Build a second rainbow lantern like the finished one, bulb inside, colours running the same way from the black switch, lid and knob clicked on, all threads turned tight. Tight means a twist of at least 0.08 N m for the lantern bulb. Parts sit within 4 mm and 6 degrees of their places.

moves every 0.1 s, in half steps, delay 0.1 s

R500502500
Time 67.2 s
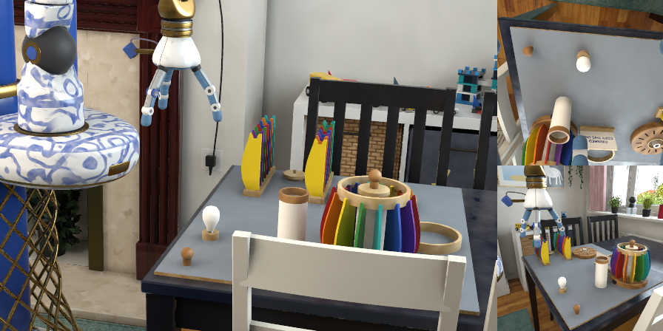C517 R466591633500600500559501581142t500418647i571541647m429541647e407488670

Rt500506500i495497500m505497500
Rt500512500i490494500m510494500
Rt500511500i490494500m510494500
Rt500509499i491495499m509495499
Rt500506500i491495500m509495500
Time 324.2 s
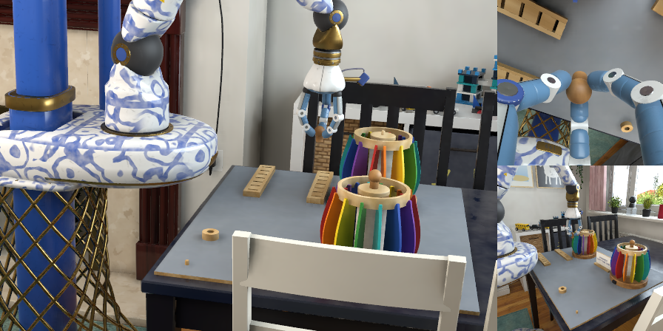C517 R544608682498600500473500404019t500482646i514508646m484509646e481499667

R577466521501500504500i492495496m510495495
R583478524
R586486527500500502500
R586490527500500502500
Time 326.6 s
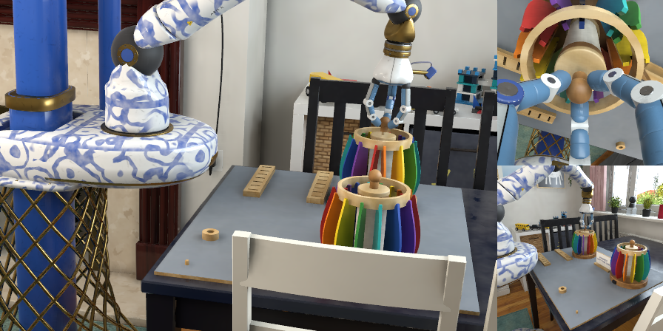C517 R579606694493600501473499404019t500482646i514508646m484509646e508522671

R500502498
hold
hold
R500506500
R500508500i492495497m509494496
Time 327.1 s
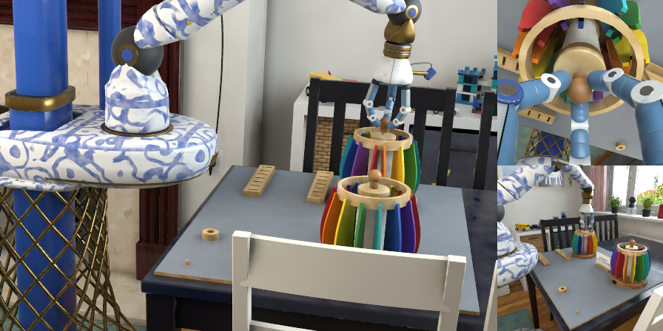C517 R579606693493600501473499404019t500482646i514508646m484509646e508522671

R500508500
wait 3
Rt500504498i496497498m504497498
Rt500501500i499500500m501500500
Rt500499500i501501500m499501500
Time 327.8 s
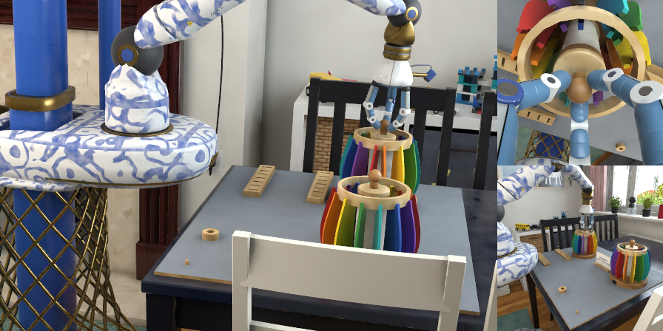C517 R579607693493600501473499404019t500482646i515508647m484508646e509522671

Rt500498500i502501500m499501500
Rt500498500m498501500
Rt500497500i502501500m498501500
Ri503502500m498501500
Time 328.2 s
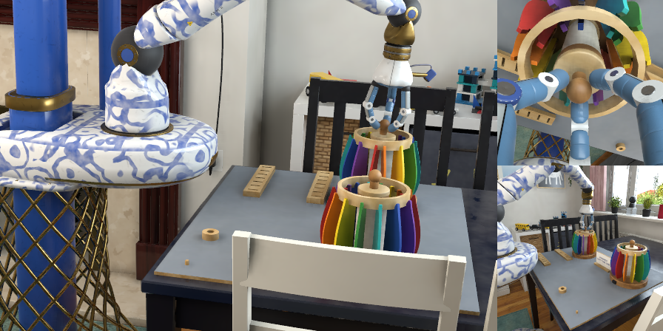C517 R579607693493600501473499404023t500480647i516509647m482510647e508522671

Ri504502500
Rm499501500
Ri501501500
R500496500
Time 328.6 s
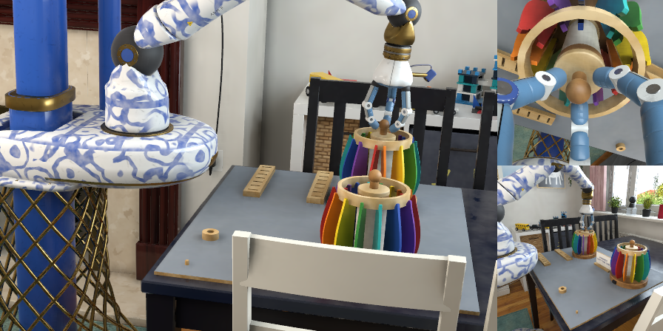C517 R579607693493600501473499404029t500477647i520511647m480511647e509522671

R500486500
R498476500501500496500
R496472501498500489500
R496476501498500487500
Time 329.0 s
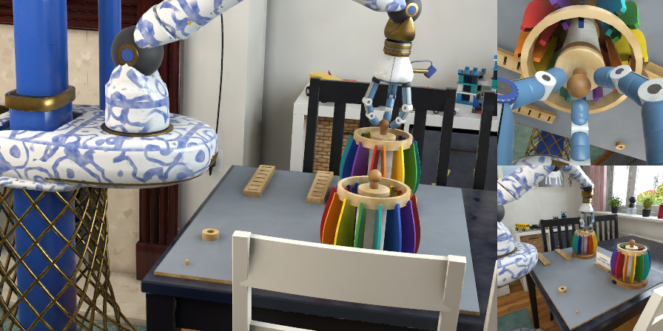C517 R579604693495600501473499404029t500477647i520511647m480511647e507521671

hold
hold
hold
Rt500505500i494497500m505497500
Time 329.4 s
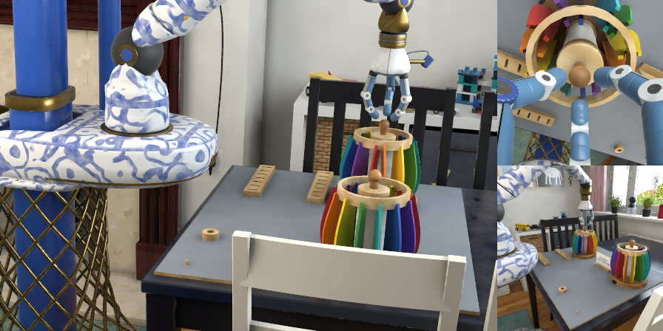C517 R579601693500600500473500404030t500477647i520511647m480511647e504517671

hold
Rt500505500i494497499m505497500
Rt500505500i494497499m505497499
Rt500505500i495497500m505497500
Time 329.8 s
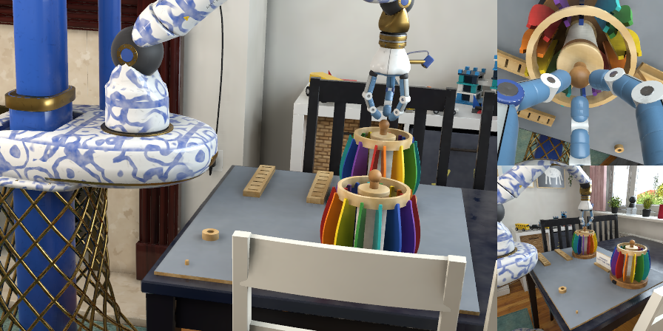C517 R579601693500600500473500404018t500483647i514508647m485508647e504517671

Rt500505500i496497500m505498500
Rt500505500i495497500m505498500
Rt500505500i495497500m505497500
Rt500505500i495497500m505497500
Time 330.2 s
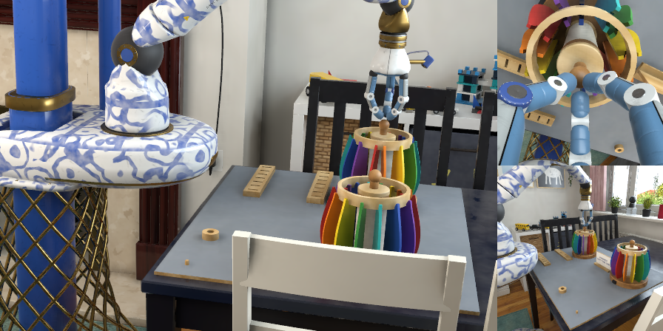C517 R579601693500600500473500404007t500488647i510505647m490506647e504517671

Rt500505500i495498500m505497500
Rt500503498i495497497m505497497
R500506500t500507496i490494494m509495494
R500510500t500505498i493496496m507496496
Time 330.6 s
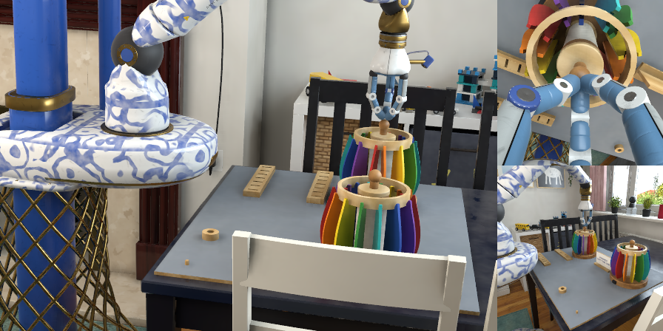C517 R579601694500600500473500404000t500492647i506503648m493504647e504517671

R500512500
R500514500t500505498
R500518500
R500522500
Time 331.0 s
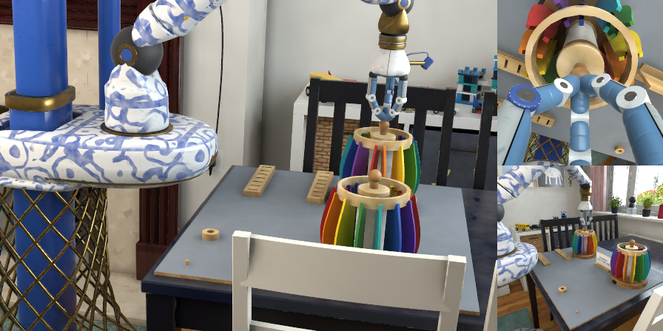C517 R579602693500600500473500404000t500492647i506503647m494503647e504517671

R500526500
R502528500
Rm505498498
Rt500505498
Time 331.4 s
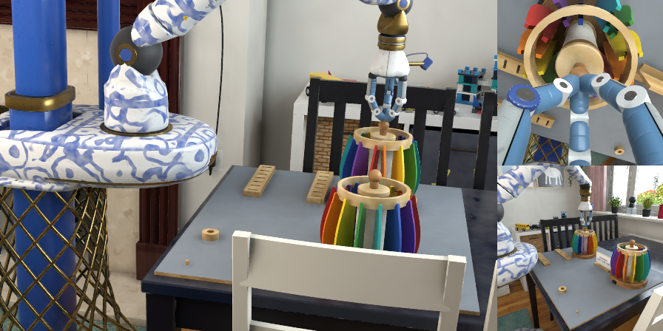C517 R579602693501600500473500404000t500492647i506503647m494503646e504517671

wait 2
R502518500t500507496i491496495m509496496
R502510500
R500504500t500507496i490495495
R500498500t500507497
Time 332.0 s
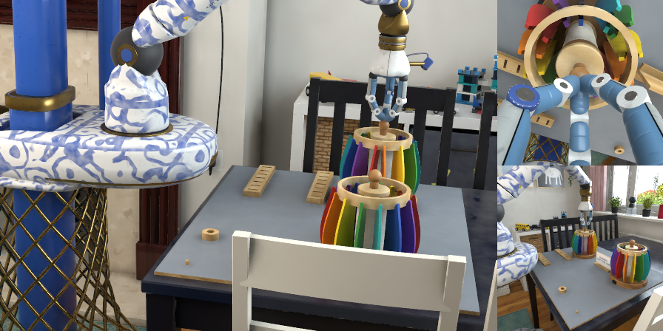C517 R579602693500600500473500404000t500493647i506503647m494503646e504517671

R500498500
R500498500t500508497i490494494m510495495
Rt500508496i488494493m511494494
Rt500509495i487493492m512493493
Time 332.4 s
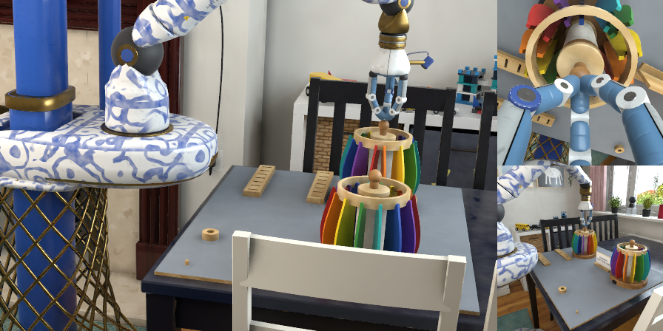C517 R579601693500600500473500404000t500493647i506503647m494503647e504517671

Rt500506497i491495495m508495496
Rt500500498i497498497m502499497
Rt500491499i507504499m493504499
Rt500485499i514508499m486508499
Rt500486500i513508500
hold
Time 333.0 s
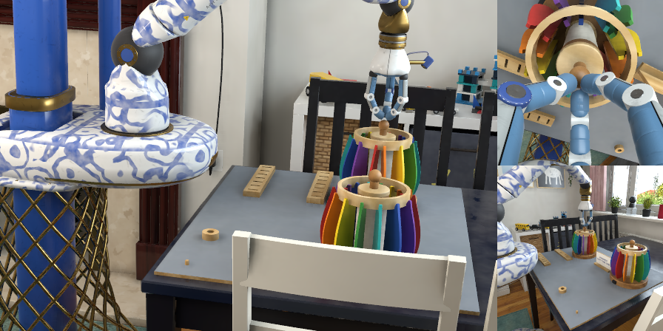C517 R579601693500600500473500404011t500485646i511506646m488506646e504517671

Rt500498501
hold
R500504500
R500514500
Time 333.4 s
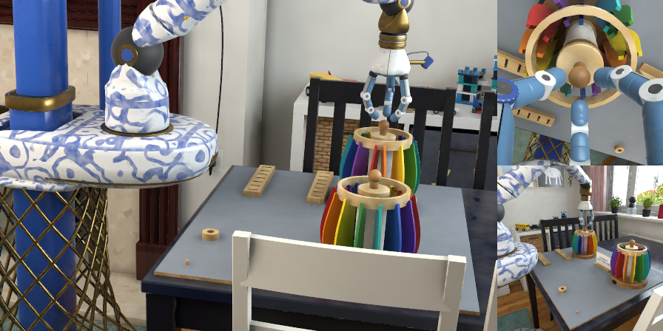C517 R579601693500600500473500404030t500477647i520511647m480511646e504517671

R500524500
R500528500
R500526500
R500516500
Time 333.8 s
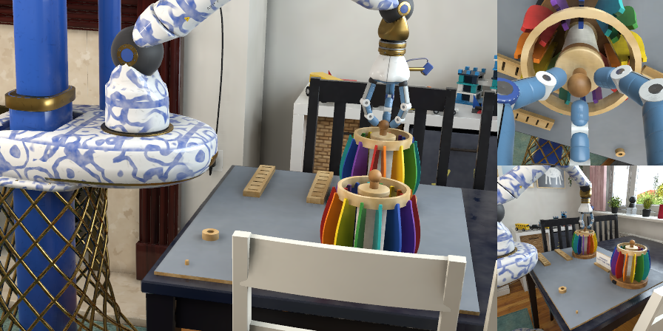C517 R579605693500600500473500404030t500477647i520512647m480511646e505518671

hold
hold
Rt500504500i497499500m502499501
Rt500506500i496497500m504498501
Rt500506500i496497500m504498500
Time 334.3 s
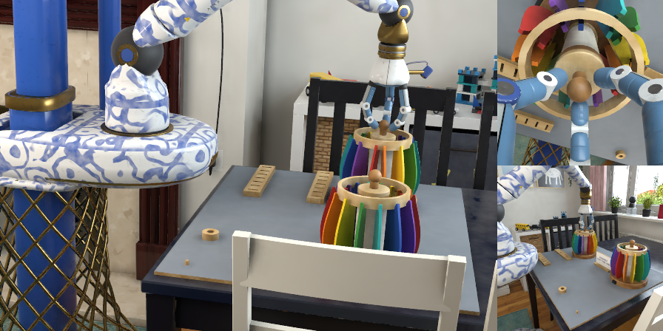C517 R579607693500600500473500404027t500479647i519511647m480511647e505518671

Rt500506500i495497500m505497500
Rt500501500i495498500m501499500
Rt500503498i497498498m504498498
Rt500507496i494496496m508495495
Rt500508496i493496495m510495495
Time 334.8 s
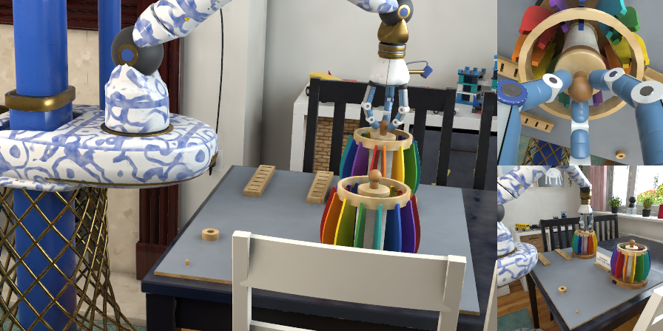C517 R579606693500600500473500404020t500483647i516509647m483510647e505518671

Rm509495496
hold
hold
R500498500i492496497
R500496500
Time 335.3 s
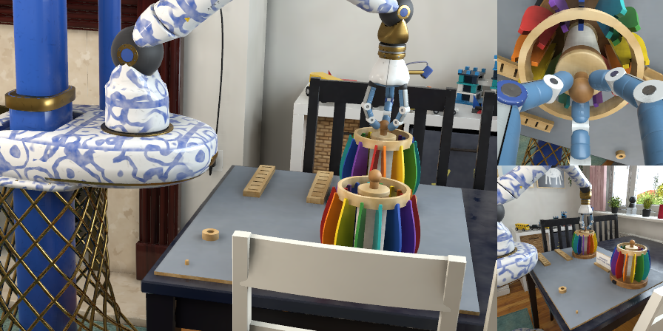C517 R579607693500600500473500404019t500484646i516509646m483510647e505518671

R498496500
R498496500
hold
hold
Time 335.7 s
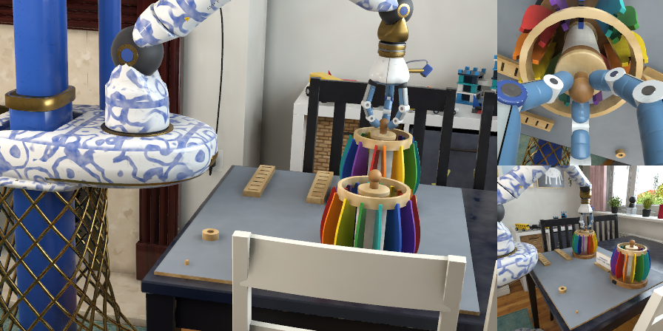C517 R579606693500600500473500404019t500484646i515509646m483510647e505518671

hold
R500504500
R500508500
R500510500e501502494
R500508500e501502494
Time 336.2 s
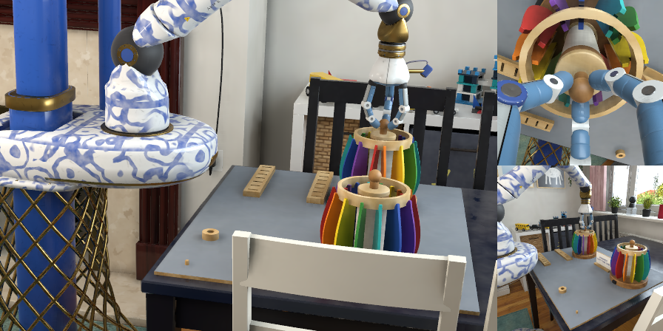C517 R579606693500600500473500404019t500484646i515509646m483510647e505518671

Re500500498
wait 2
Rt500503499i496498498m504497498
Rt500500501i499500500m501500500
Rt500499500i501501500m499501500
Rt500499499i502501500m499501500
Rt500498499i502501500m498501500
Rt500497500i502501500m498501500
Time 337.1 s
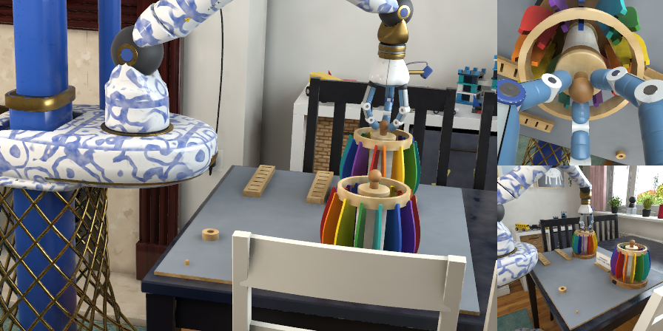C517 R579607693500600500473500404023t500482647i517510647m482511647e506518671

Rt500491500i507504500m493504500
R500496500t500491500m495503500
R500468500t500494500
R494438499
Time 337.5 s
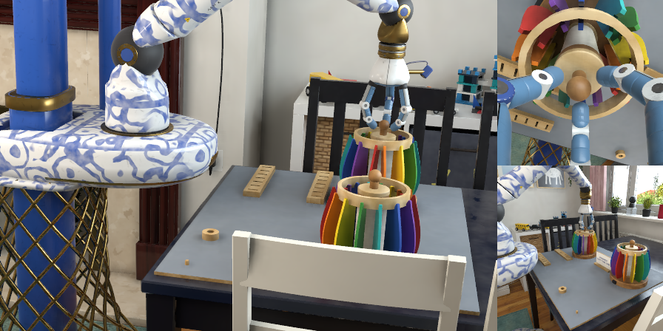C517 R579606693500600500473500404037t500473647i523513647m476514647e505518671

R466428497
R436436496
R403458493e414428491
R383480494e401428495
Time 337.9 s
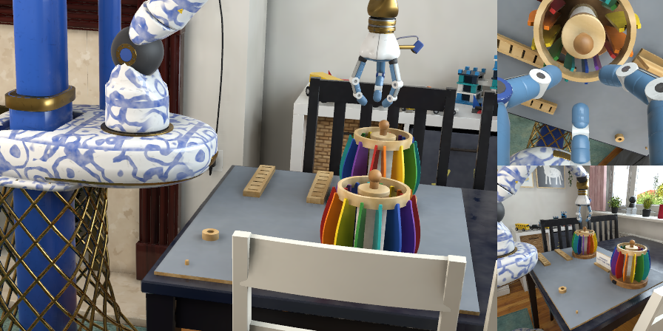C517 R570591693501600500473501404039t500472647i524514647m476514647e497509671

R391492493e407440504
R415496496500500502500e429458511
R452500497
hold
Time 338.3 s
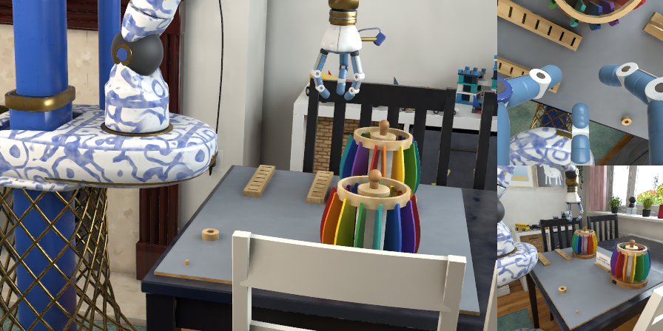C517 R550589692501600500473500404039t500472647i524514647m476514647e478497671

hold
R500504500500500502500
hold
R500502500
hold
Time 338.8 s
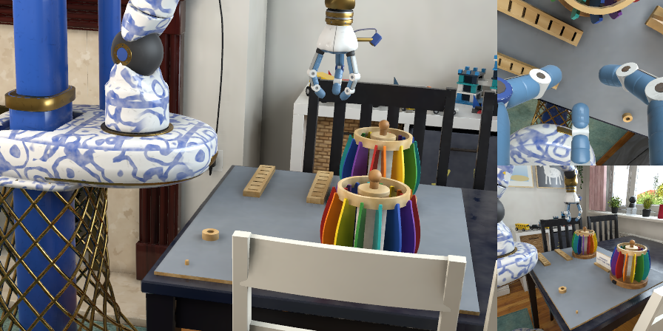C517 R549589692500600500473500404039t500472647i524514647m476514647e477496672

hold
hold
hold
hold
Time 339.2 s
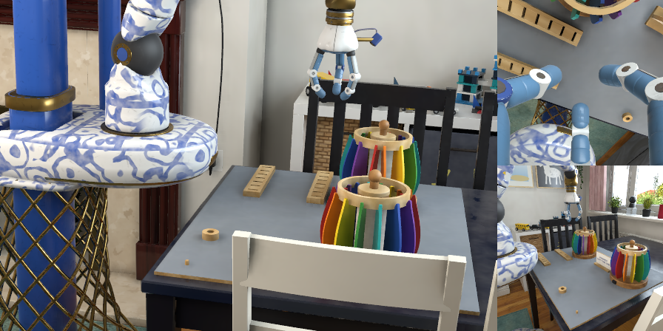C517 R549589692500600500473500404039t500472647i524514647m476514647e477496672

hold
hold
hold
hold
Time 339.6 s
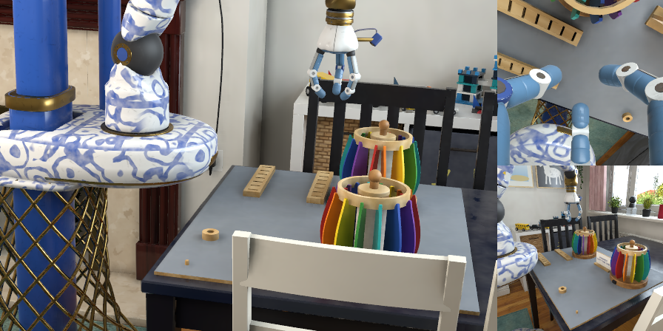C517 R549589692500600500473500404039t500472647i524514647m476514647e477496672

done
